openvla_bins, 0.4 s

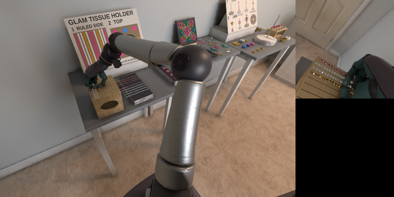R -240 -49 685, -10 73 68, -93 17 -32, 0, tips 17 37 106, 19 54 108, 7 44 71, -10 41 63, -21 40 57. Base. Camera 579, 0 -71 -71

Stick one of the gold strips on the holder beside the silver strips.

128 128 128 128 128 128 0 128 125 129 128 130 129 128 128 128 128 128 128 128 128 128 128 128 128
